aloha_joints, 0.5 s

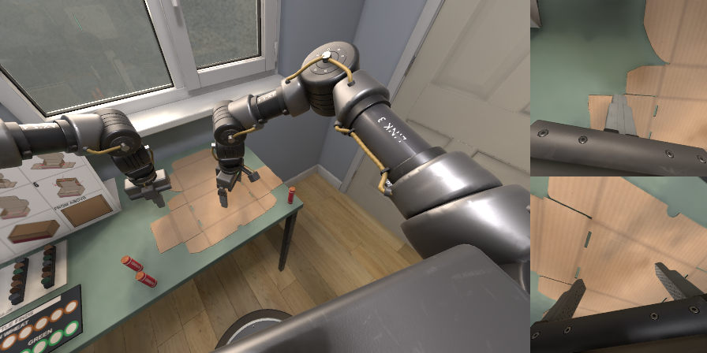R joints 101 5 -120 87 -56 10 119, 555 -47 853, 6 9 -99, -82 58 1, 110. L joints 101 17 -121 85 -65 13 -15, 577 188 854, -1 3 -100, 13 -99 -3, 0. Torso joints 691. Base. Camera 126 -25 1385, 64 -22 -74, -32 -95 0
[1.766, 0.293, -2.110, 1.475, -1.141, 0.230, -0.262, 0.00, 1.769, 0.090, -2.090, 1.527, -0.978, 0.172, 2.077, 1.00, 0.691, 0.000, 0.000, 0.000]

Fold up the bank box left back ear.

[1.738, 0.304, -2.092, 1.447, -1.157, 0.209, -0.129, 0.00, 1.745, 0.046, -2.099, 1.458, -0.961, 0.178, 2.019, 1.00, 0.691, 0.000, 0.000, 0.000]
